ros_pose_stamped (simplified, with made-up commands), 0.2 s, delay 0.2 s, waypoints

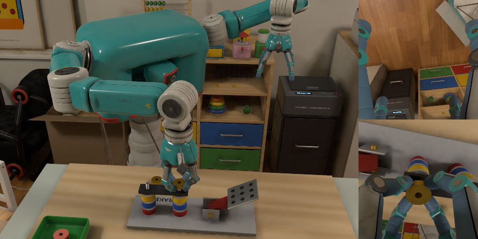R 609 -206 111, -1 0 -100, -95 -32 1, 23, tips 0 -18 122, 19 0 121, 0 18 122, -18 0 121. L 353 322 182, 0 0 -100, 0 -100 0, 126, tips 0 73 123, 73 0 123, 0 -73 123, -73 0 123. Camera 1215 -562 684, -75 44 -50, 52 86 -2
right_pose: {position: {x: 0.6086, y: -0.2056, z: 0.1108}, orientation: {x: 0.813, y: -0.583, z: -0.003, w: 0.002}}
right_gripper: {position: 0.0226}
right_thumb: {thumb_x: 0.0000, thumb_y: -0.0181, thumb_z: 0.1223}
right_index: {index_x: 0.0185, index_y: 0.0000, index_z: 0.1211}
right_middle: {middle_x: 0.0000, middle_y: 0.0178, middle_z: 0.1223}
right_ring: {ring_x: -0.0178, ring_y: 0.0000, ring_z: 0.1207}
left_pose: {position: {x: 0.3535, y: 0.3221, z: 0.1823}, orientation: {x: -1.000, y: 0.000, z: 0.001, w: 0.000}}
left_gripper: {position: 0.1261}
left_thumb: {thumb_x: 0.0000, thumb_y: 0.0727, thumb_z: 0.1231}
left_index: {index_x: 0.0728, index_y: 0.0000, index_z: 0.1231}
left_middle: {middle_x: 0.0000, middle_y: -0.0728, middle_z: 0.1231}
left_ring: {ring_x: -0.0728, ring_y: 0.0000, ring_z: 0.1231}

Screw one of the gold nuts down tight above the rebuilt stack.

right_pose: {position: {x: 0.6077, y: -0.2056, z: 0.1075}, orientation: {x: 0.810, y: -0.586, z: 0.000, w: 0.000}}
right_gripper: {position: 0.0078}
right_thumb: {thumb_x: 0.0000, thumb_y: -0.0036, thumb_z: 0.1144}
right_index: {index_x: 0.0009, index_y: 0.0000, index_z: 0.1117}
right_middle: {middle_x: 0.0000, middle_y: -0.0039, middle_z: 0.1098}
right_ring: {ring_x: -0.0018, ring_y: 0.0000, ring_z: 0.1121}
left_pose: {position: {x: 0.3532, y: 0.3220, z: 0.1821}, orientation: {x: -1.000, y: 0.002, z: 0.001, w: 0.000}}
